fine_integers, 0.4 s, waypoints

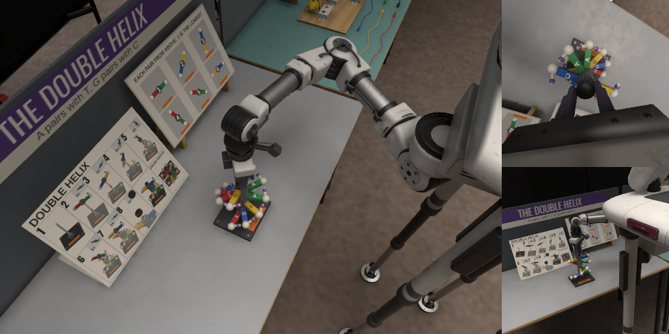R 649 154 971, 1 0 -100, -61 79 0, 33. Base. Camera 386 611 1803, 26 -50 -83, -89 -45 0
64939,15396,97078,-10175,29665,-33,3292,0,0,0

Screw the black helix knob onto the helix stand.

64944,15392,96472,-10172,29706,121,0,-51,45,1
